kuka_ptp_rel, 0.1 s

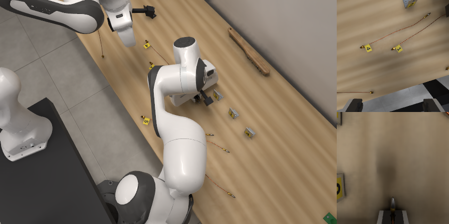R joints 11 76 57 51 -66 88 -34, 691 52 15, 0 -26 -97, -100 2 0, 4. L joints 87 -17 -82 128 -18 52 -183, 589 328 211, 7 -6 -100, -33 -94 3, 80. Camera 402 -320 954, 16 37 -91, 83 -55 -8

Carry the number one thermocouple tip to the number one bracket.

R: GRIP(0.1)
